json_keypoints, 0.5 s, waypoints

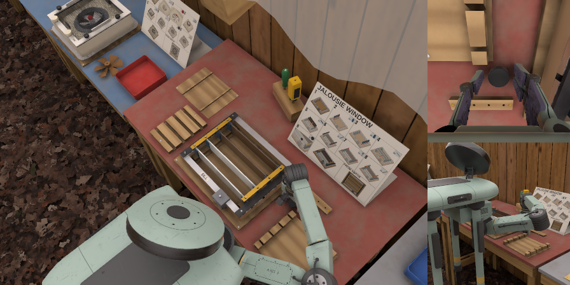R 580 -15 29, 0 0 -100, 0 100 0, 57. Base. Camera 86 -420 1520, 25 47 -85, 77 -63 -12
{"arm": {"points": [579.3, -14.7, 149.2, 579.7, -52.9, 29.2, 579.4, 23.6, 29.2]}, "base": [0.0, 0.0, 0.000]}

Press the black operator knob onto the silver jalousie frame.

{"arm": {"points": [579.1, -14.8, 150.1, 579.6, -38.4, 30.1, 579.4, 9.1, 30.1]}, "base": [0.1, 0.2, 0.000]}
